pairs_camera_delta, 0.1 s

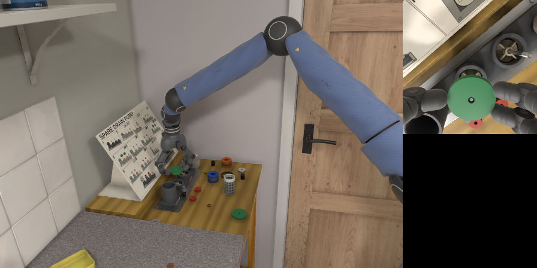R -108 156 1385, 4 91 40, 85 -24 46, 51, tips 0 -37 161, 15 36 162, -15 36 163. Base. Camera 795, -4 -91 -40

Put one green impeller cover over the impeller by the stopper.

position x=+1 y=-12 z=-5 grip=-1 thumb thumb_x=+0 thumb_y=+1 thumb_z=-1 index index_x=+0 index_y=+1 index_z=+2 middle middle_x=+0 middle_y=+1 middle_z=+2 | base forward=+0 left=+0 turn_left=+0.0
